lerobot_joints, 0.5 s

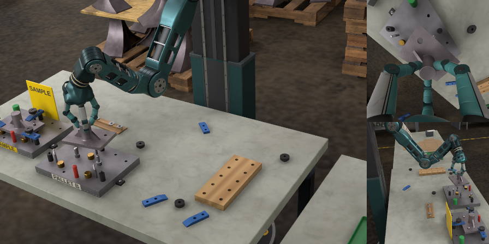R joints 11 29 106 -35 -108 -141, 505 -143 185, 0 1 -100, -35 94 1, 30, tips 0 -23 151, 19 11 150, -21 12 151. Torso joints 751. Base. Camera 1520 1020 1080, -68 -51 -52, -56 82 -8
{"j1.pos": 11.0, "j2.pos": 29.4, "j3.pos": 105.8, "j4.pos": -34.9, "j5.pos": -108.2, "j6.pos": -140.5, "grip.pos": 20, "thumb_x.pos": 0.0, "thumb_y.pos": -22.8, "thumb_z.pos": 150.7, "index_x.pos": 19.1, "index_y.pos": 11.0, "index_z.pos": 150.5, "middle_x.pos": -21.1, "middle_y.pos": 12.2, "middle_z.pos": 151.3, "t1.pos": 751.1, "forward.pos": 0.0, "left.pos": 0.0, "turn_left.pos": 0.0}

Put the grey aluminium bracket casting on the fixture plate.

{"j1.pos": 13.5, "j2.pos": 32.3, "j3.pos": 93.0, "j4.pos": -36.8, "j5.pos": -103.1, "j6.pos": -130.1, "grip.pos": 10, "thumb_x.pos": 0.0, "thumb_y.pos": -6.0, "thumb_z.pos": 142.6, "index_x.pos": -2.7, "index_y.pos": -1.9, "index_z.pos": 137.6, "middle_x.pos": 3.6, "middle_y.pos": -1.7, "middle_z.pos": 137.3, "t1.pos": 751.4, "forward.pos": 0.0, "left.pos": 0.0, "turn_left.pos": 0.0}
